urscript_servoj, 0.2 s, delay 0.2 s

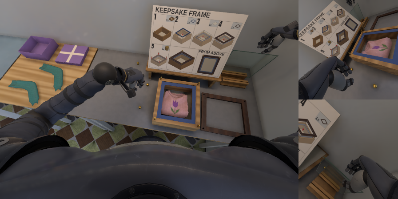R joints 34 58 -8 73 61 -71 -9, 579 -562 1032, 0 1 -100, 100 -2 0, 24, tips 15 28 124, 21 67 126, 4 67 125, -12 67 122, -28 69 109. L joints 28 35 -50 128 35 -78 20, 407 57 953, 0 0 -100, -71 71 0, 12, tips 15 -33 125, 21 -60 126, 4 -60 125, -13 -61 121, -27 -63 109. Torso joints 780. Base. Head 0 66. Camera 110 0 1468, 41 0 -91, 0 -100 0
servoj([0.5868, 1.0151, -0.1363, 1.2752, 1.0639, -1.2464, -0.1650]) # right
rq_move(191) # right
set_thumb([0.015, 0.028, 0.124]) # right
set_index([0.021, 0.067, 0.126]) # right
set_middle([0.004, 0.067, 0.125]) # right
set_ring([-0.012, 0.067, 0.122]) # right
set_little([-0.028, 0.069, 0.109]) # right
servoj([0.4930, 0.6140, -0.8645, 2.2426, 0.6168, -1.3605, 0.3526]) # left
rq_move(224) # left
set_thumb([0.015, -0.033, 0.125]) # left
set_index([0.021, -0.060, 0.126]) # left
set_middle([0.004, -0.060, 0.125]) # left
set_ring([-0.013, -0.061, 0.121]) # left
set_little([-0.027, -0.063, 0.109]) # left
set_torso([0.780])
set_base([0.000, 0.000, 0.0000])
set_head([-0.0012, 1.1510])

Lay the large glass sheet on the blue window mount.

servoj([0.6388, 0.9732, -0.1755, 1.1983, 1.0135, -1.2162, -0.1761]) # right
set_thumb([0.015, 0.027, 0.124]) # right
set_index([0.021, 0.066, 0.125]) # right
set_middle([0.004, 0.066, 0.125]) # right
servoj([0.4930, 0.6141, -0.8642, 2.2422, 0.6178, -1.3602, 0.3524]) # left
set_thumb([0.016, -0.033, 0.125]) # left
set_index([0.021, -0.061, 0.126]) # left
set_middle([0.004, -0.060, 0.126]) # left
set_base([0.000, 0.000, 0.0002])
set_head([0.0007, 1.1504])
